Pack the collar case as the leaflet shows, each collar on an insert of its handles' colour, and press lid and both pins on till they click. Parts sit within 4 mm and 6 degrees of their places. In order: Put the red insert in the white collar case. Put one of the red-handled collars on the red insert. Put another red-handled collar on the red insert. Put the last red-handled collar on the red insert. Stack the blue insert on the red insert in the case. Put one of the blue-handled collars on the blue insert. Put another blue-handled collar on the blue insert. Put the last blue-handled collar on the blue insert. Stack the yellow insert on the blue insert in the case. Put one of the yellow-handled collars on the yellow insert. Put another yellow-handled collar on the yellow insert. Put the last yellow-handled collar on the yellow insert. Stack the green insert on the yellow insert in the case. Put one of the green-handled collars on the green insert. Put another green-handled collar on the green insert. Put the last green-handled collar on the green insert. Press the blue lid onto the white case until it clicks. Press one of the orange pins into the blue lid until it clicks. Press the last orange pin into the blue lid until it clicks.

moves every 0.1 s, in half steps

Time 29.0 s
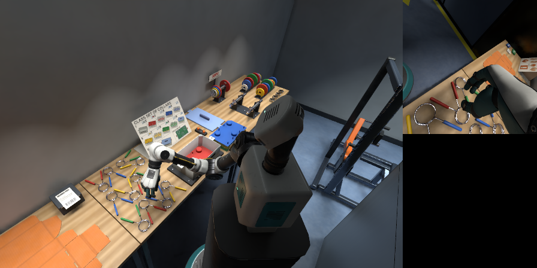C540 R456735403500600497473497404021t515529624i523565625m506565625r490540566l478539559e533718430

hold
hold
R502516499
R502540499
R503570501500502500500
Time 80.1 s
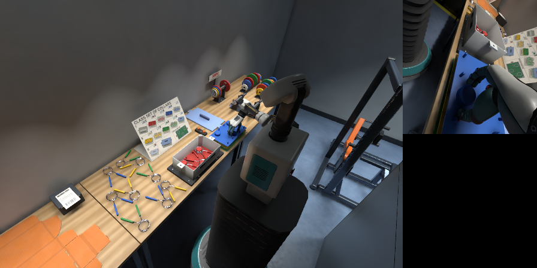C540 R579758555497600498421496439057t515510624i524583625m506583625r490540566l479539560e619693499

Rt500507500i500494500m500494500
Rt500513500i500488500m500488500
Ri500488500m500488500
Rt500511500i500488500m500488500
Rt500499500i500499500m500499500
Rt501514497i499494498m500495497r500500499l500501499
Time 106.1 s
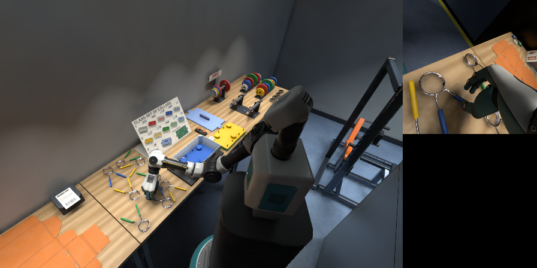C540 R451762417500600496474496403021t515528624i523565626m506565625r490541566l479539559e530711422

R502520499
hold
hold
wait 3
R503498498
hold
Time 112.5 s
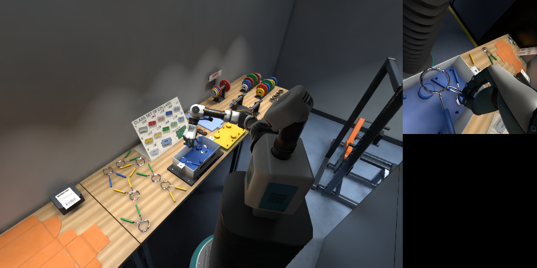C540 R501735492499600497474497404004t514536624i524554626m506554625r490542556l478542551e579682493

hold
R499510496
R501526494
R501550494
R501568494
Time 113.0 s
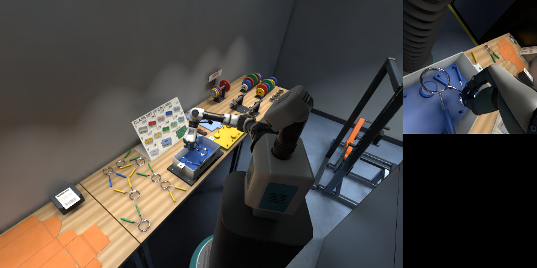C540 R501741492499600497474497404004t514536624i524554626m506554625r490542556l478542551e578686490

R499576496
R501572497
R501554497
R501540497
R502530499
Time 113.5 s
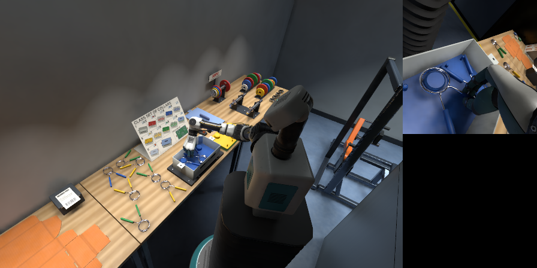C540 R501758491499600497474496404004t514536624i524554626m506554625r490542556l478542551e574697482

R501528497
R501522497
R501514497
hold
hold
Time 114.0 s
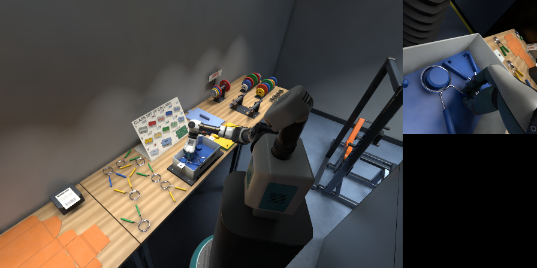C540 R501763491499600497474497404004t514536624i524554626m506554625r490542556l478542551e572700480

hold
R500498500t502511497i499494498m500496498
Rt501500500i500499500m500499500
Rt500498500i500502500m500502500
Rt499496500i500504500m500504500
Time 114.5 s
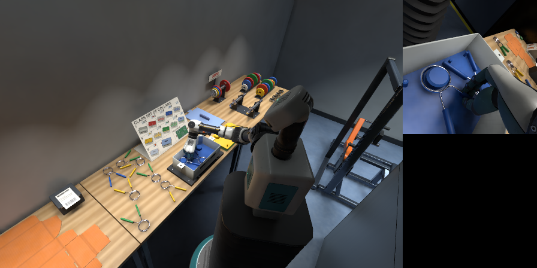C540 R501763491499600497474497404007t515533625i524556626m506556625r490542556l478542551e572700480

Rt500493500i500512500m500509500r500499502l500499501
R501496497t500494500i499510499m500508500r500499506l501498505
Rt500498500i500505499m500505500r500500505l500499504
Rt500501500r500499503l501498504
Rr500500502l500499504
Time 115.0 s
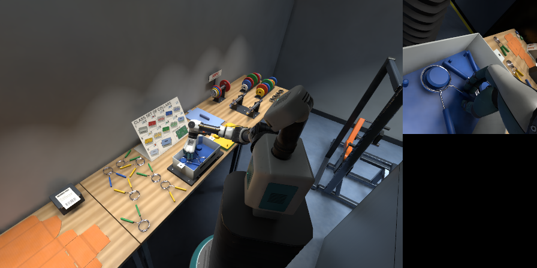C540 R501763491499600497474497404021t515529624i524565625m507564625r490541561l478540555e572700480

Ri500499500r500500502l501499504
Rr500500502l500501503
Rr500500502l501500502
R501492497r500500502l500500501
R501480497r500500502
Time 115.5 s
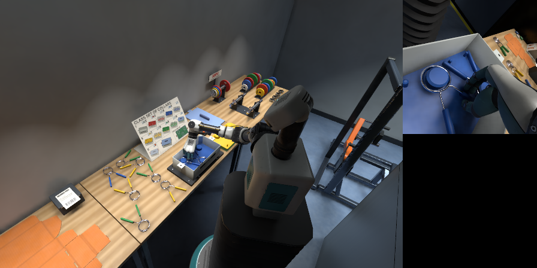C540 R501763491499600497474497404019t515530624i524564625m507564625r490541564l479539560e572700480

R501458497
R499430498
R499406498500502500500
R496388498
R476398499498514501500t500499500i500501500m500501500
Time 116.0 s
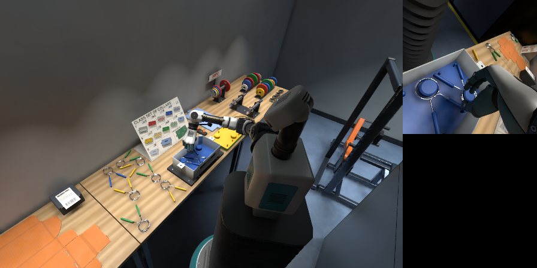C540 R500742491499600498472497404019t515530624i524564625m507564625r490541566l478539560e577689488

R446430502498532501500
R416464502500550500500
R395486504499560498500
R385496503500566500500
R383498504501568502500
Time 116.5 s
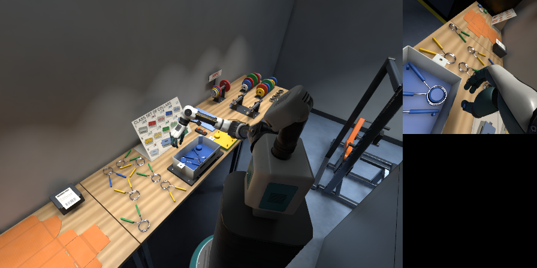C540 R476735493498600497431497428021t515529625i524565625m507565625r490541566l478539560e566694484

R385498503501568502500
R386498505501568502500
R400498503503560501500
R425496501503546501500
R454496499503528501500
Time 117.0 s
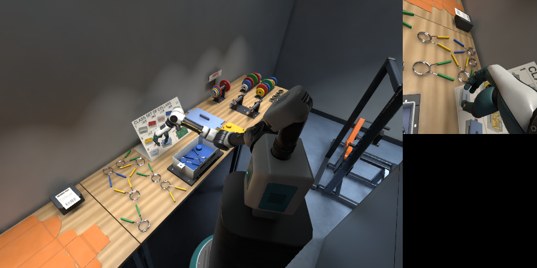C540 R452735494497600498406497467021t515529624i524565625m507565625r490541566l478539560e546701469

R480498499
R497498499503504501500
hold
hold
hold
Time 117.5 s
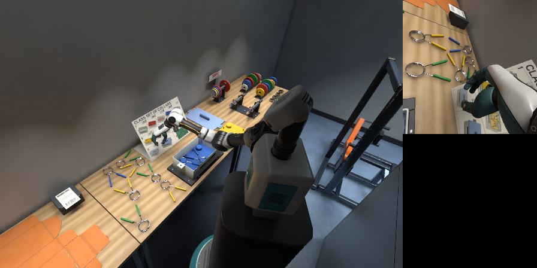C540 R450735495497600499404497473021t515529624i524565625m507565625r490541566l478539560e543701467

B504502502
B511505505
B519509509
B527513514
B533516517
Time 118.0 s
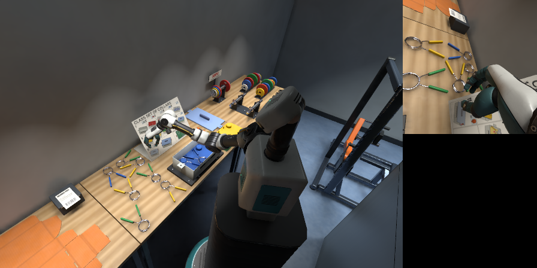C540 R436735487497600499405497470021t515529625i524565625m507565625r490541566l478539560e533701464

B538519519
B542521521
B544522523
B545522523
B542521521
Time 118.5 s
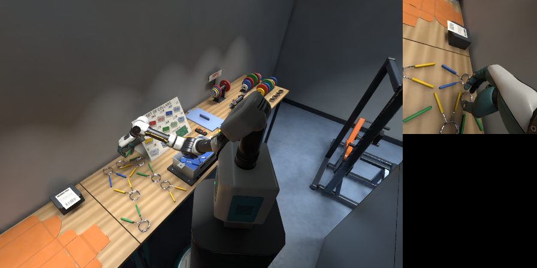C540 R402735467497600499408497462021t515529624i524565625m507565625r490541566l478539560e502701452

B540520520
B536518519
B530515516
B524512513
B517508509
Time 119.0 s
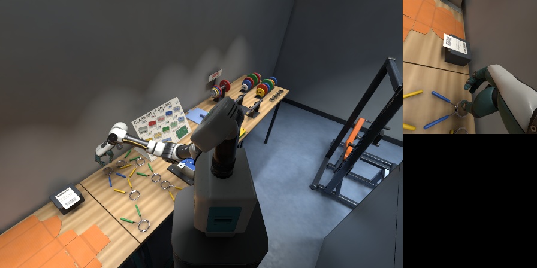C540 R381735451497600499410497457021t515529625i524565625m507565625r490541566l478539560e478701441

B509504504
hold
hold
hold
hold
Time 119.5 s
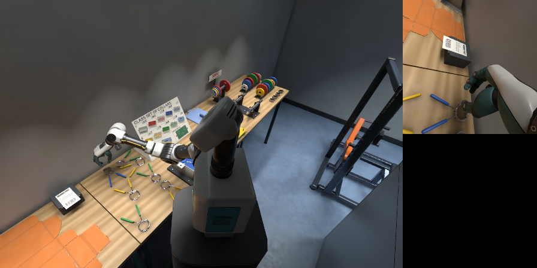C540 R379735449497600499410497456021t515529625i524565625m507565625r490541566l478539560e475701439

hold
hold
hold
hold
R504498498
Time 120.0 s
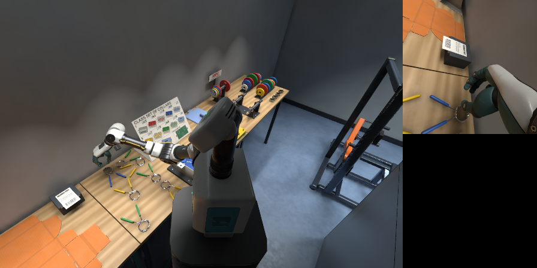C540 R378735449497600499410497456021t515529625i524565625m507565625r490541566l478539560e475701439

R503516497
R502538495
R502566495
R500584496
R500594496
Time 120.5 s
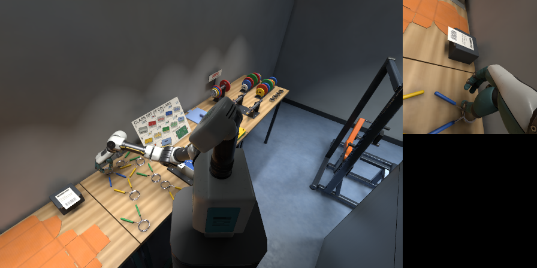C540 R378748448498600498410497456021t515529624i524565625m507565625r490541566l478539560e475704435

R501588497
R503568497501500502500
R503544497
R503520497
hold
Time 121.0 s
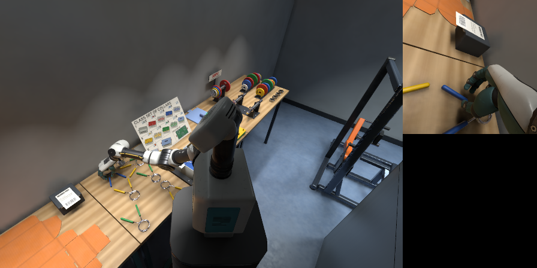C540 R378765448497600498410497456021t515529625i524565625m507565625r490541566l478539560e473704431

R502496499
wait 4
R501494497
hold
hold
hold
R503502497
R503508497
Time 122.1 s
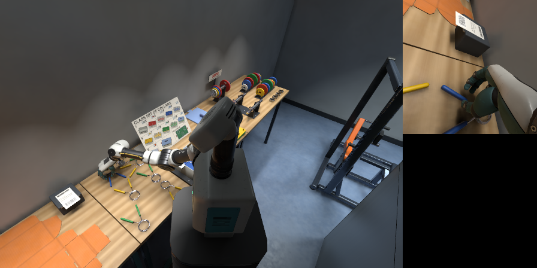C540 R378765448497600499410497456021t515529625i524565625m507565625r490541566l478539560e472704431

R503518497
R501524497
R501522497
R503514497
R503506497
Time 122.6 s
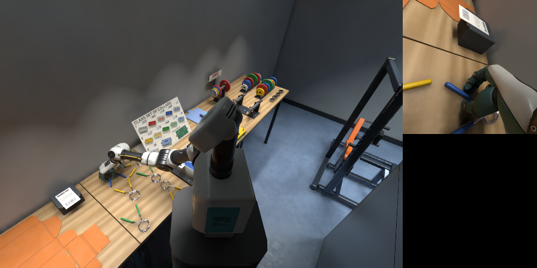C540 R377770448497600499410497456021t515529625i524565625m507565625r490541566l478539560e470704430

hold
hold
Rt500506500i500495500m500495500
hold
Ri500495500m500495500
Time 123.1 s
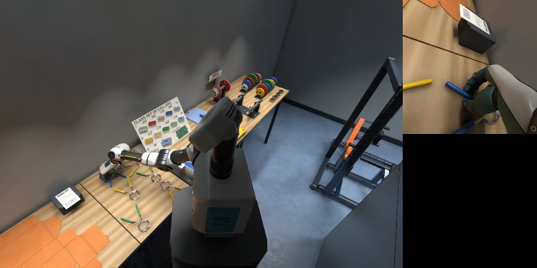C540 R377771448497600499410497456014t515533625i524561625m507562625r490541566l478539560e470703429

Rt500505500i500495500m500495500
Rt500505500i500495500m500495500
Rt500505500i500495500m500495500
Rt500502499i499499499m500499499
Rt501510496i499496498m499496497r500500499l501500499
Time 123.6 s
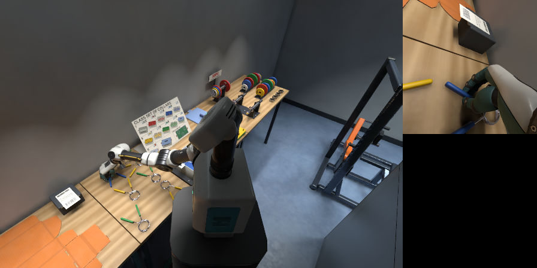C540 R377771448497600499410497456006t515536625i524557625m507557626r490541566l478539560e470703429

Rt502518493i498493497m499493496r500500497l501500497
Rt503521491i498490496m499490495
Rt502520492r500500497l501500497
Rr500500497l501501497
hold
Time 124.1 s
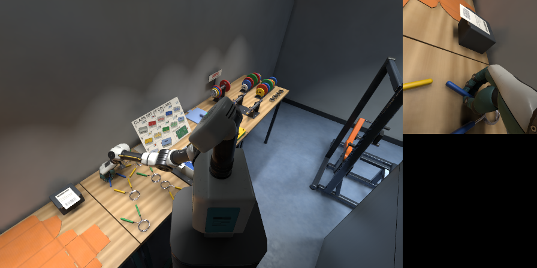C540 R377771448497600499410497456004t515538624i524557625m506557625r490540562l479539556e470703429

Rr500500497l500500498
Rl500500498
Rr500501497l500500498
R503490497
R503480497
R504462498r500501498l500501499
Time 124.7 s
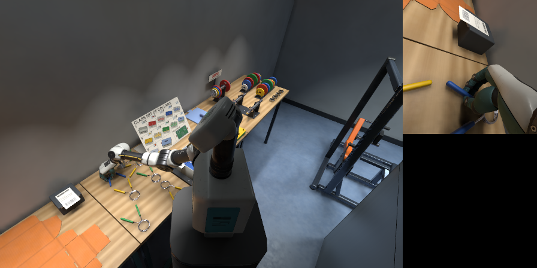C540 R377770447497600499410497456004t515538624i524556625m506557625r490541557l479540552e471704430

R504438498
R502412499
R502390499
R506384498498498501500r499501500l500501499
R510386492498496501500
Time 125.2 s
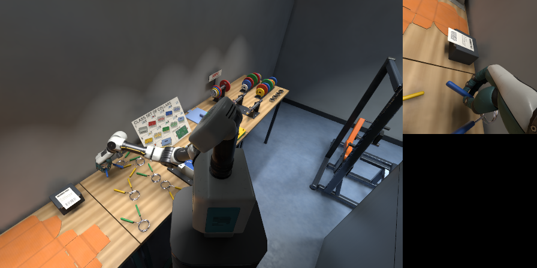C540 R378745447496600498411496455004t515538624i524556625m506557625r490542556l478541551e476704435

R523408473500488500500
R545440446500478500500
R566470425499468498500
R576486414499462498500
R580496408500460500500
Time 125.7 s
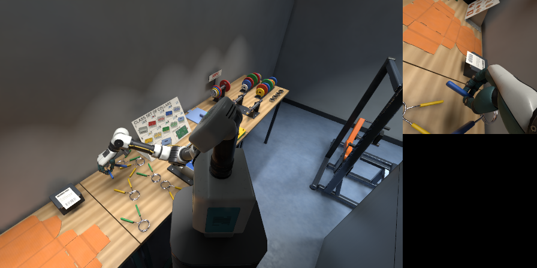C540 R392735432497600498424496435004t514538624i524556625m506557625r490543556l478542551e485707440

R580498406500460500500
R582498405499458498500
R583498402499458498500
R582498405500458500500
R578498406498458501500
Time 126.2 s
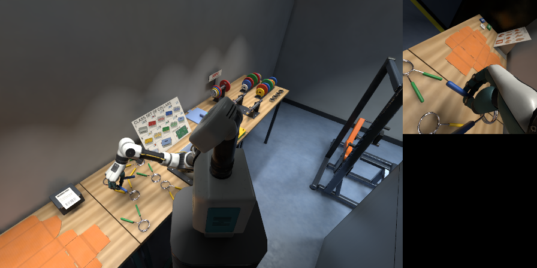C540 R410735411497600498448497415004t514538624i524556625m506557625r490543556l478542551e496714436

R569498417497464499500
R553498436499472498500
R533498460499482498500
hold
hold
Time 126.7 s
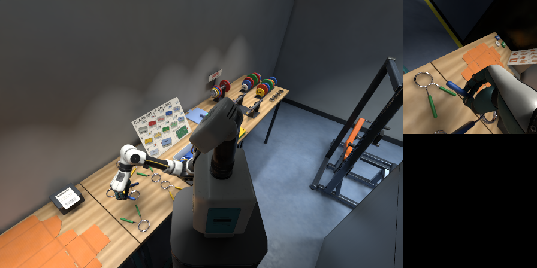C540 R422735397499600496467496406004t514538624i524556625m506557625r490543556l478542551e499719427

hold
hold
hold
hold
R500498496
R500500496
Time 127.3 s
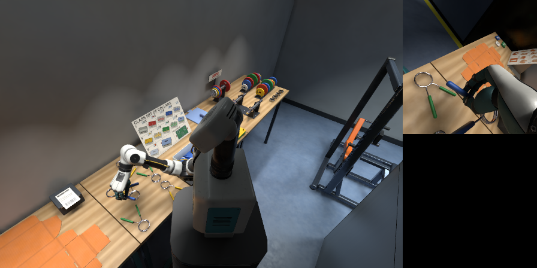C540 R422735397499600496467496406004t514538624i524556625m506557625r490543556l478542551e499719427

R500498496501500502500
hold
hold
hold
B499499498
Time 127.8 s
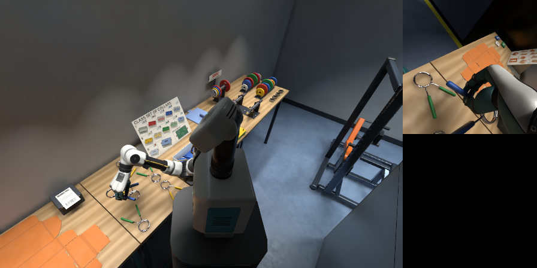C540 R422735397498600496467496406004t514538624i524556625m506557625r490543556l478542551e499720427

B498495493
B495490485
B492485477
B489480470
B487476463
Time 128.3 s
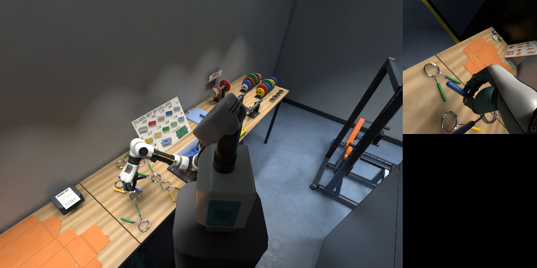C540 R428735410498600496461496408004t514538624i524556625m506557625r490543556l478542551e508719435

B484472457
B482469452
B481467447
B479464444
B478462441
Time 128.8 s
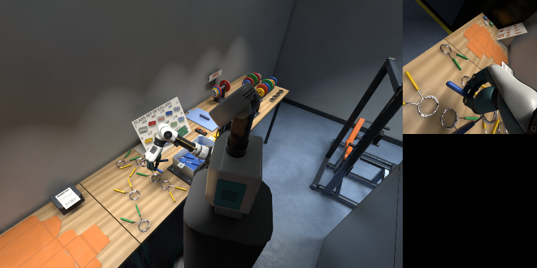C540 R454735448497600497442496418004t514538624i524556625m506557625r490543556l478542551e534720454

B477462440
B478462440
B478462441
B478464442
B480466446
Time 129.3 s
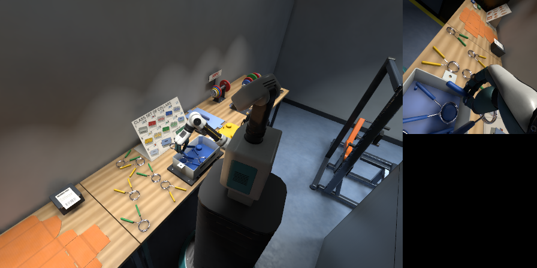C540 R490735481497600497426496433004t514538624i524556625m506557625r490543556l478542551e569720468

B482468450
B483471455
B486475461
B489479468
B491483474
